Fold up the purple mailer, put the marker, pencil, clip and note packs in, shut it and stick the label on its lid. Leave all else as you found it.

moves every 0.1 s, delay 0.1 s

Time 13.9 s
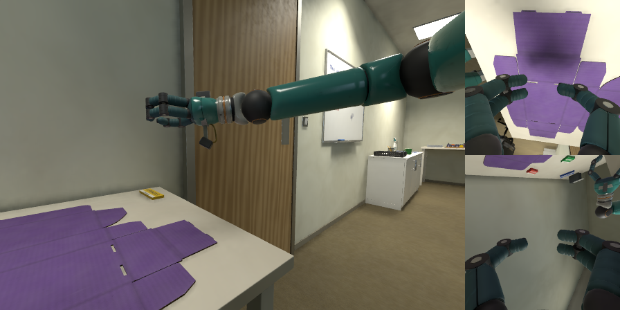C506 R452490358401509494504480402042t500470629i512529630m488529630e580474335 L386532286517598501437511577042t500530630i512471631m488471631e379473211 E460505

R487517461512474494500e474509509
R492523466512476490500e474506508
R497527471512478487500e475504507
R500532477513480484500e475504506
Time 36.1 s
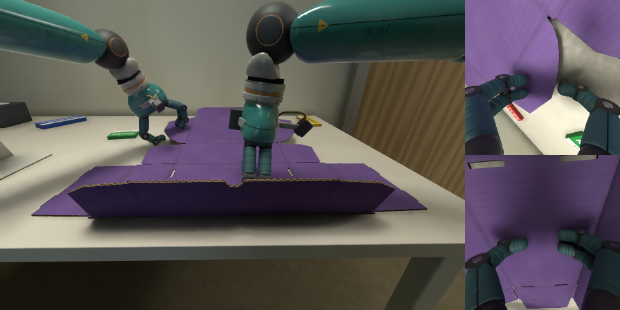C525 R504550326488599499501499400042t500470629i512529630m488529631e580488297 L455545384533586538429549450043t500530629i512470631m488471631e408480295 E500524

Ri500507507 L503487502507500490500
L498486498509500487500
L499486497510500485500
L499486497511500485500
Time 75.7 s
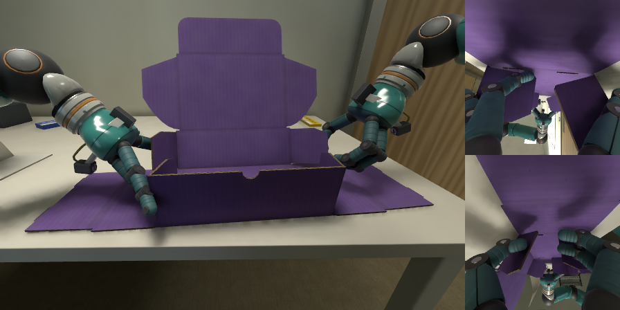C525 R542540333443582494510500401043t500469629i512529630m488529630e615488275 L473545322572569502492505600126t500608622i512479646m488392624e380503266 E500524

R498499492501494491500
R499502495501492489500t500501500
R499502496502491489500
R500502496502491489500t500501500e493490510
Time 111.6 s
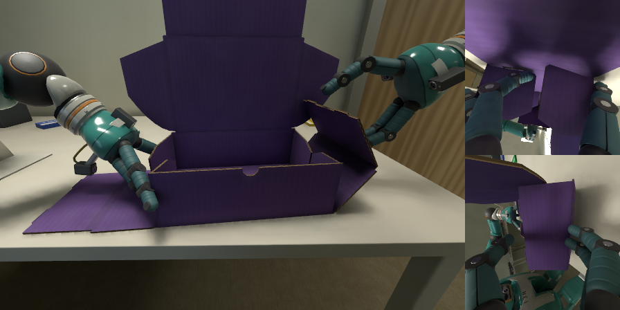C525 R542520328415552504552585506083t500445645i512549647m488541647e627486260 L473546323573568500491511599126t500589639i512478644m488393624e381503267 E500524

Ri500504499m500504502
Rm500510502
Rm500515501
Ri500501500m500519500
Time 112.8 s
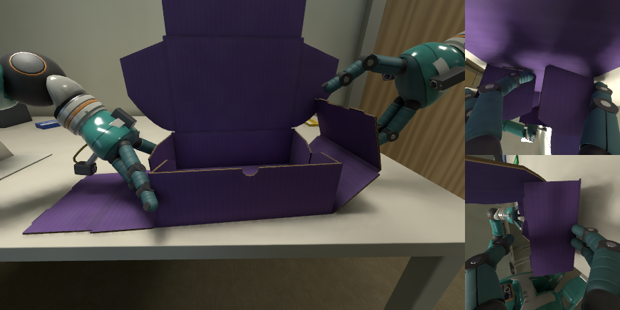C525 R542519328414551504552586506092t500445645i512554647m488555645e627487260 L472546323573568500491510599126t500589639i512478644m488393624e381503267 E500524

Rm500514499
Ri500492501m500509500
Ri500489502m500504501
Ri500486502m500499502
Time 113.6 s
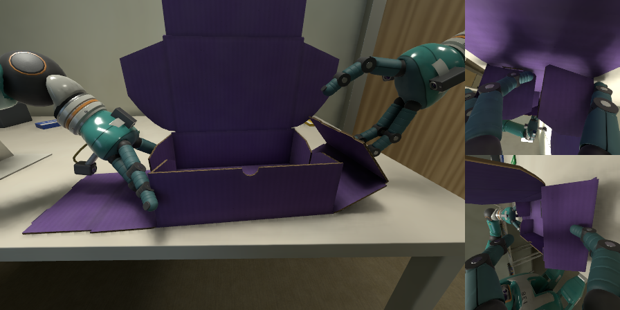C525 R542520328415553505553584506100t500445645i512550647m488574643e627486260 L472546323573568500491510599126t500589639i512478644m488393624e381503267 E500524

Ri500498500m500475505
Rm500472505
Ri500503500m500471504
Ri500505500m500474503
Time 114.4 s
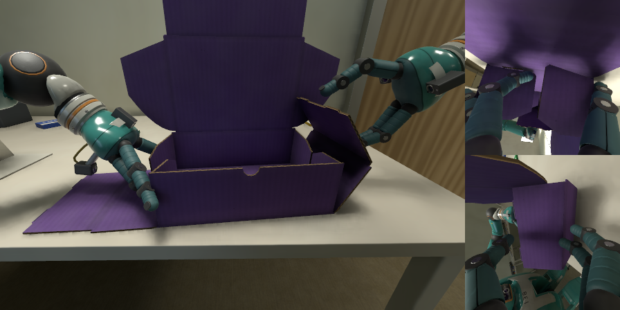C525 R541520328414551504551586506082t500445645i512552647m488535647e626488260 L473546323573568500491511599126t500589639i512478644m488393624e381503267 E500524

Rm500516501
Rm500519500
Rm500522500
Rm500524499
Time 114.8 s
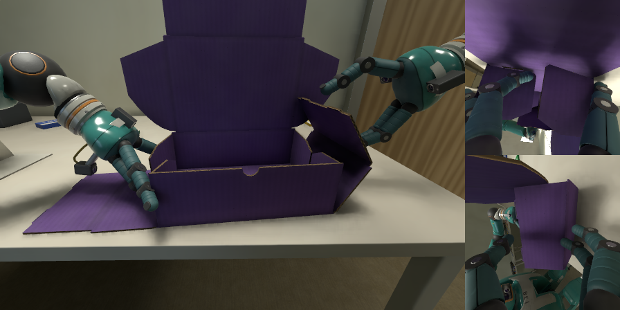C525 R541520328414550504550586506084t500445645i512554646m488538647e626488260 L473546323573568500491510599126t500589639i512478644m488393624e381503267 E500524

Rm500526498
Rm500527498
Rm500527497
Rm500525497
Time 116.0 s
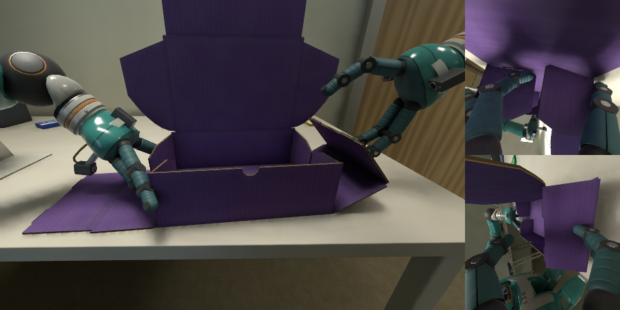C525 R542520328415553505553584506103t500445645i512554646m488576642e627486260 L472546323573568500491511599126t500589639i512478644m488393624e381503267 E500524

Rm500478506
Ri500497501m500474506
Ri500500501m500471506
Ri500503500m500470505
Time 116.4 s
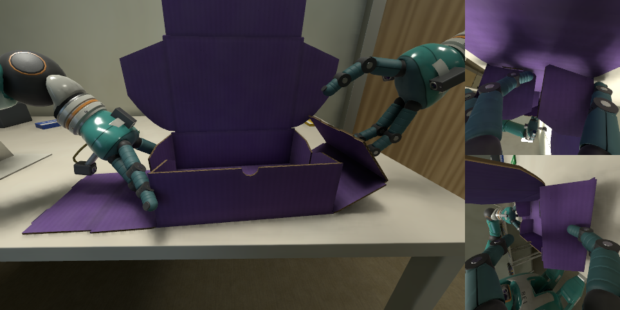C525 R543520328416553505554584506097t500445645i512547647m488570644e627486260 L472546323573568500491510599126t500589639i512478644m488393624e381503267 E500524

R491506500t500497500i500508500m500476504
R489509499i500509499m500486502
R491510499500500505500t500498500m500500502
R493509499500500505500m500511502
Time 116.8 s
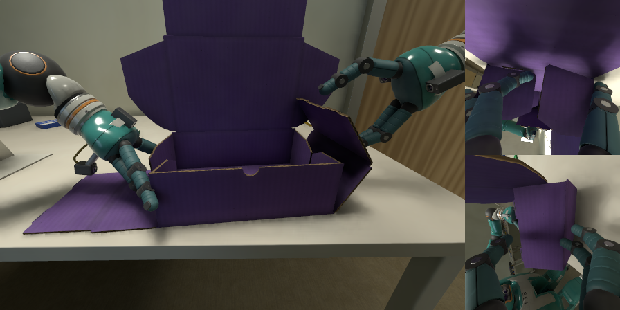C525 R541520328414551504551586506085t500442645i512554647m488534646e626487260 L473546323573568500491511599126t500589639i512478644m488393624e381503267 E500524

R494509500m500520502
Rm500527501
Rm500534500
Rm500539499
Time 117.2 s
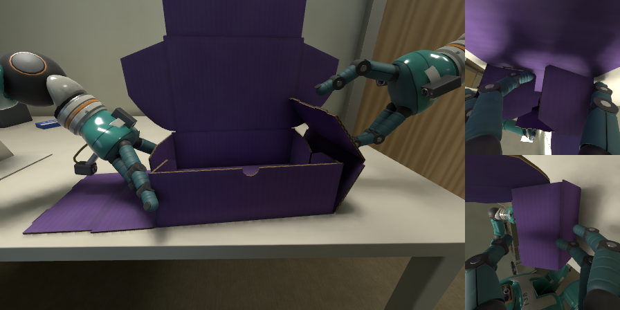C525 R539521328413549504549587506084t500442645i512556647m488530646e626489260 L473546323573568500491510599126t500589639i512478644m488393624e381503267 E500524

R498509500m500544497
Rm500548495
Rm500552493
Rm500554491
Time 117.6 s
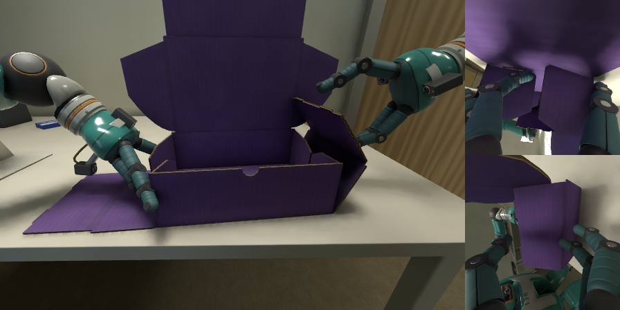C525 R540520328413548504549587506086t500442645i512556647m488534646e626489260 L473546323573568500491510599126t500589639i512478644m488393624e381503267 E500524

Rm500554489
R495514500499500501500m500554487
Rm500553486
R493516499m500551486
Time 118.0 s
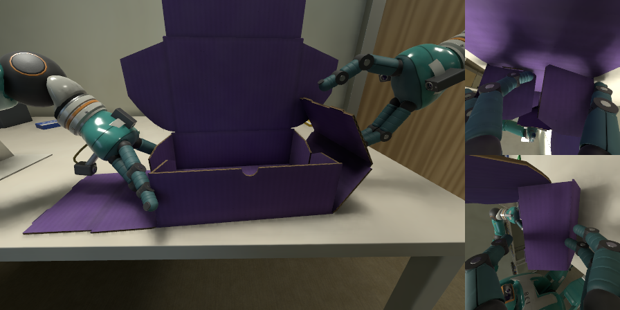C525 R540519328413549505550587506091t500442645i512556647m488544646e626488260 L472546323573568500491510599126t500589639i512478644m488393624e381503267 E500524

Rm500544487
Rm500529490
Ri500483504m500492504 Lt500505496m500502502
Ri500477506m500473510 Lt500508494m500500499
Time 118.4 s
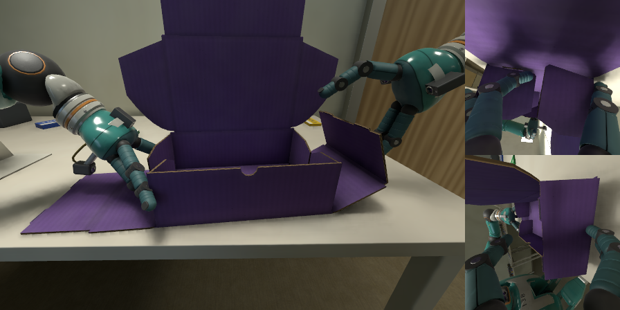C525 R541521328415553506553584506122t500442645i512574641m488589636e626487260 L472546323573568499491511599126t500589639i512478644m488392624e381503267 E500524

Ri500473507m500470510 Lt500509493
Ri500471507m500475507 Lt500505495
Ri500476505m500478505 Lt500499500
Ri500485504m500486503 Lt500492505
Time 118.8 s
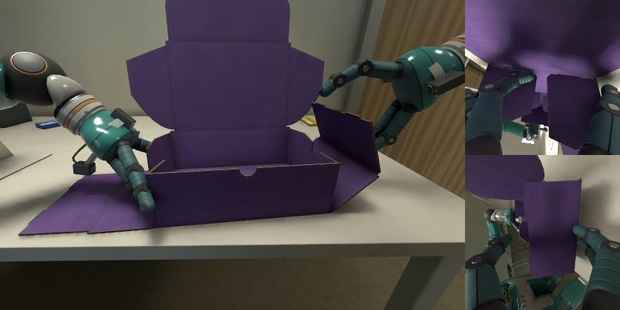C525 R541521328415552506553585506095t500442645i512548646m488561645e627487259 L472546322573569498492511599126t500598631i512479643m488393624e381503267 E500524

Ri500501503m500497501
Ri500513503m500502500 Lt500497504m500503503
Ri500521503m500504500 Lt500498503m500501500
Ri500527501 Lt500497503m500500499
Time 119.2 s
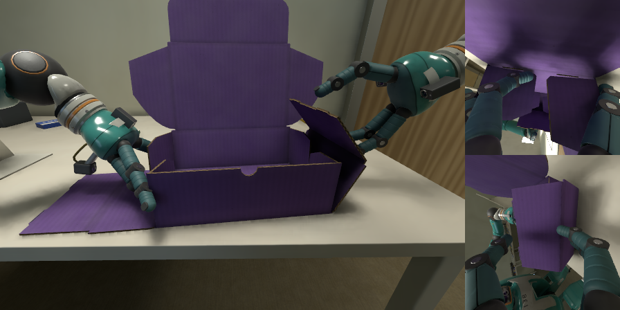C525 R539521328413549505549587506084t500442646i512531647m488555647e626489260 L472546322573569498492511599126t500595634i512478643m488393625e381503267 E500524

Ri500531500
Ri500535498
Ri500539496
Ri500542495
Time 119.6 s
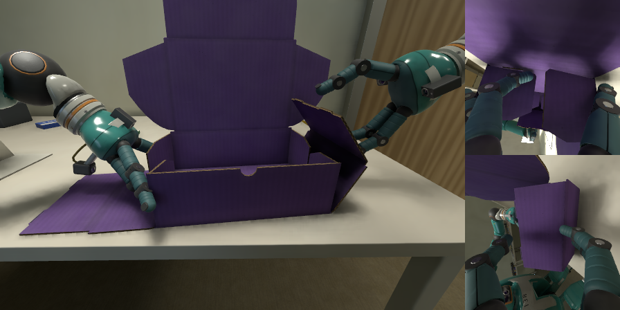C525 R539521328413548506549587507086t500442645i512535648m488556647e626489259 L472546322573569499491511599126t500595635i512478643m488393624e381503267 E500524

Ri500543493
Ri500543492
Ri500543491
Ri500539491m500499500
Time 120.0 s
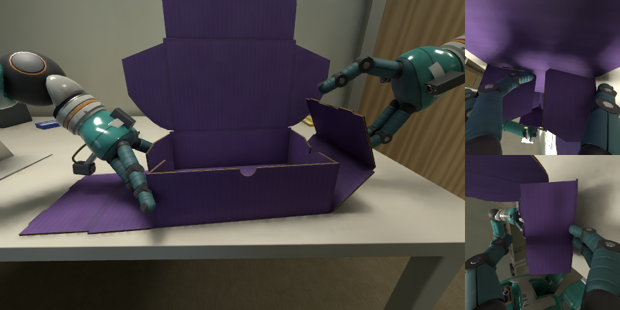C525 R541520328414550507550586507096t500442645i512552646m488560647e627488259 L472546322573569499491511599126t500594635i512478643m488393624e381503267 E500524

hold
Ri500525492m500486502
Ri500488504m500489501
Ri500474508m500492501
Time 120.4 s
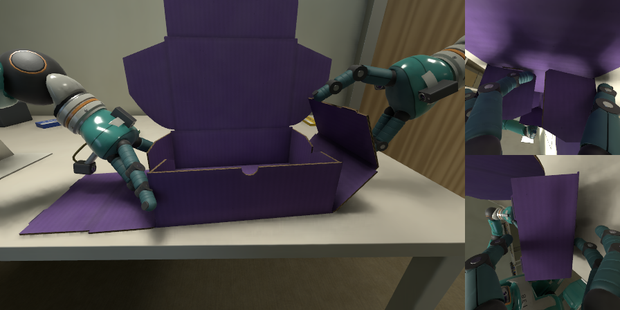C525 R539523327413549504549587506113t500442645i512586638m488559646e626490260 L472546322573569499491511599126t500594635i512478644m488393624e381503267 E500524

Ri500474508m500493501
hold
Ri500493501
Rm500497500
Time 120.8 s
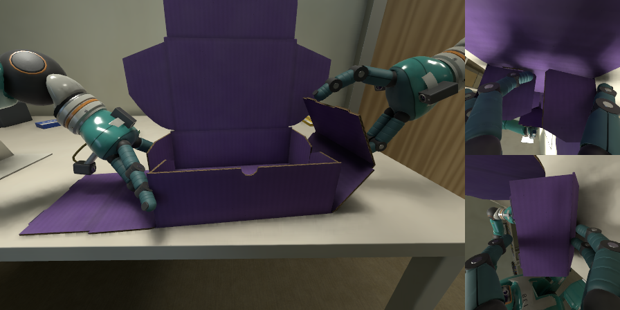C525 R539523327412548504548587505098t500442645i512559647m488555647e626490259 L472546322573569499491511599126t500594635i512478643m488393624e381503267 E500524

R500501501i500496500m500498500
R496500501500500501500t500501500i500499500m500499500
R492498501500499502500t500504501i500495501m500495501
R488495500499499505500
R487495500499500506500t500505500i500495500m500494500
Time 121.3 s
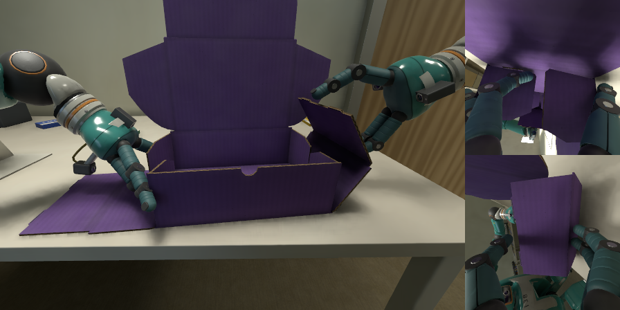C525 R538522327412547504547588506096t500443645i512556647m488555647e625491260 L472546322573569499491511599126t500594635i512478643m488393624e381503267 E500524

R492497500t500504500m500494500
Ri500497500
Rt500497500i500503500m500502500
Rm500503500
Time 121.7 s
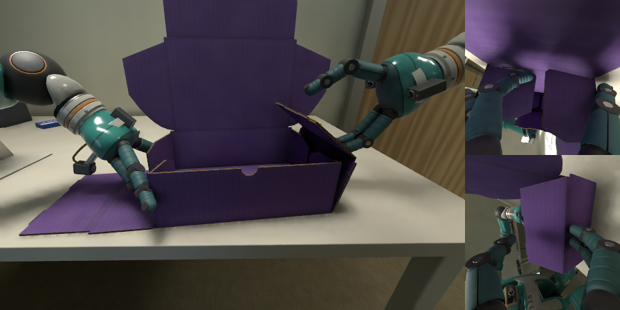C525 R534520327409542503542590505086t500448646i512551647m488552647e624493261 L472546322573569499491511599126t500594635i512478643m488393624e381503267 E500524

Rm500503500 Lt500489506m500507506
Lt500483509m500510509
Lm500510509
hold
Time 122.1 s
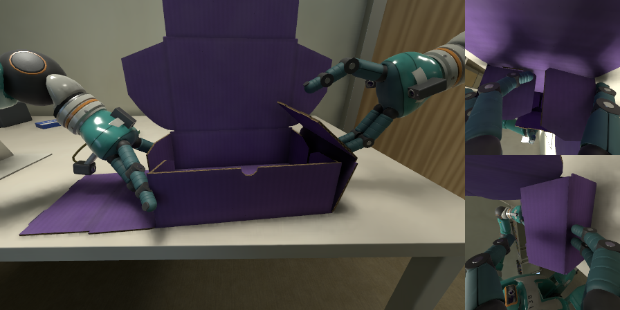C525 R534520327409542504542590505092t500445646i512554647m488555647e624493261 L472546322573569499491511599126t500591637i512478644m488393625e381503267 E500524

Lt500491505
hold
Rm500499500
hold
hold
Rm500499500
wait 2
R497503505500493500500t500504499i500496499
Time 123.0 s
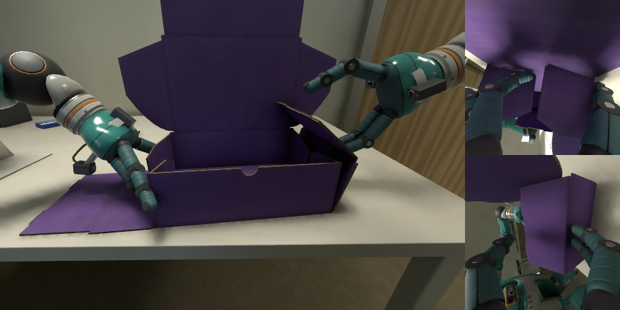C525 R534520327409542503543590505092t500445646i512554647m488555646e624493261 L472546322573568499492511599126t500587639i512478644m488394626e381503267 E500524

R494504508500486499500t500511498i500489498
R494505507500490497500t500511497i500501500
R496505503501497496500t500508497
R497505501501500496500t500505496
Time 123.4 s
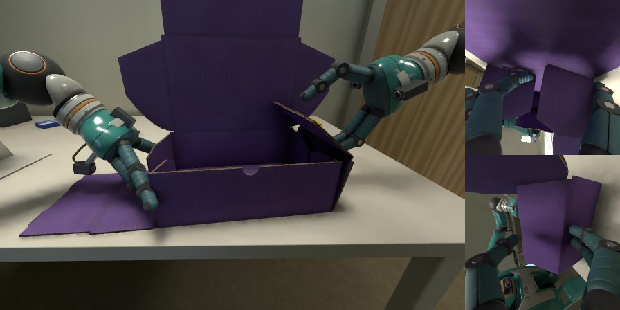C525 R532521328411544492544589511081t500454644i512550646m488555646e619494267 L472546322573568499491511599126t500587639i512478644m488394626e381503267 E500524

R497506501501500495500t500504495
R497508501501500494500t500508491
R497509501502501493500t500512491i500497500m500497500
R497509501502501493500t500508499i500494501m500494501
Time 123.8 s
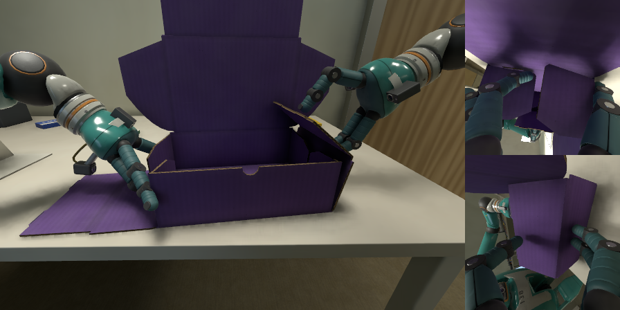C525 R530524328415552493551585513075t500463637i512554647m488555646e619493268 L472546322573568499491511599126t500587639i512478644m488394626e381503267 E500524

R496509501501500493500t500500504m500494500
R496510501501500493500i500496500
R495511500502501493500t500498502
R496512500502501492500t500500499i500498500
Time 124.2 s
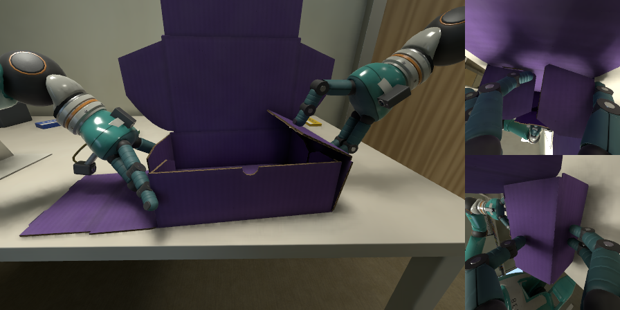C525 R529528328421562495561578515066t500466638i512549647m488549646e618491270 L472546322573568499491511599126t500587639i512478644m488394626e381503267 E500524

R497513501502501490500t500501498i500498500m500498501
R497514501502501490500
R498513502502501491500
R500508502501501494500t500500499i500499500m500499500
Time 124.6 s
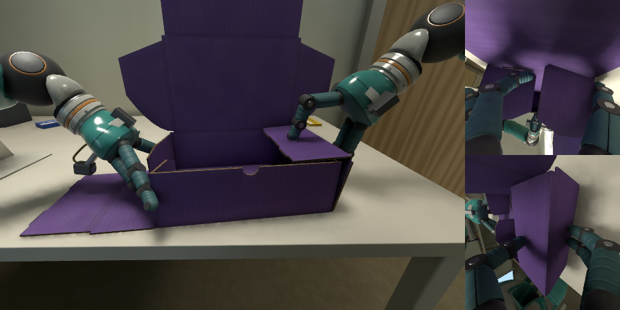C525 R528534328431572499571568516064t500466636i512548647m488547647e617489272 L472546322573568499491511599126t500587639i512478644m488394626e381503267 E500524

R500503501
Ri500499500
Rt500501500m500499500
Rt500501500i500499500
Rt500501499
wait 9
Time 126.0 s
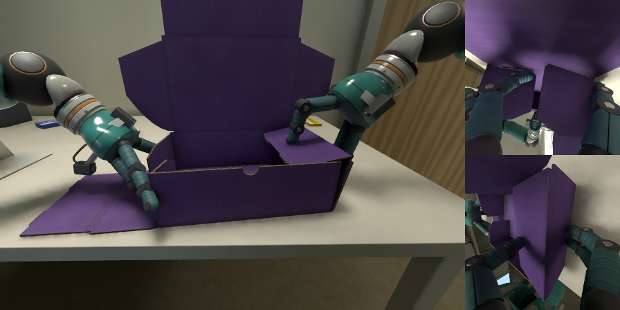C525 R528535328434575500574566516063t500466635i512547647m488546647e617488273 L472546322573568499491511599126t500587639i512478644m488394626e381503267 E500524

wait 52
R501503501
R501508501501500497500
R501513502501500494500
R501515502501501492500
R502514502502501491500i500499500
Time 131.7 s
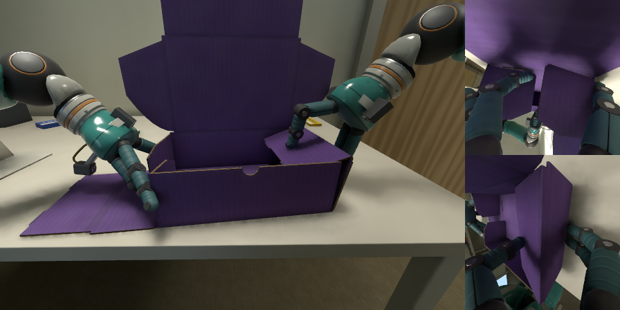C525 R528538328437577501576562517063t500466635i512547647m488546647e616488274 L472546322573568499491511599126t500587639i512478644m488394626e381503267 E500524

R503512504502501489500
R504513505501502489500
R503512505500502492500e495495506
hold
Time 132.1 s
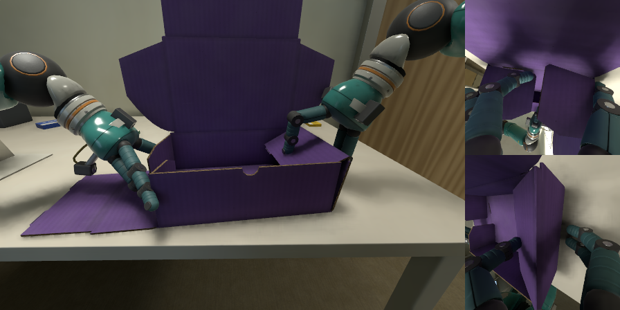C525 R529540330447585504584552518068t500461634i512546647m488546647e615486277 L472546323573568499491511599126t500587639i512478644m488394626e381503267 E500524

hold
R503511503
hold
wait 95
R500501498499500501500
